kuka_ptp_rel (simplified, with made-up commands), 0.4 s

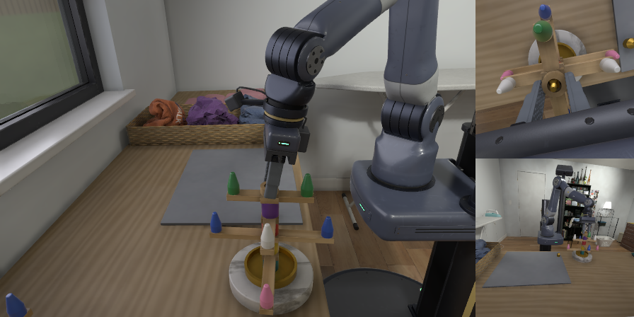R joints -42 23 88 -8 61 -135, 409 281 226, 17 0 -99, 1 -100 0, 30. Torso joints 479. Camera 422 775 524, 8 -89 -44, -100 -6 -5

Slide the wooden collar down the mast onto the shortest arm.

PTP_REL {A1 -0.02, A2 0.07, A3 -0.03, A4 -0.03, A5 0.00, A6 0.04}
GRIP(46.4)
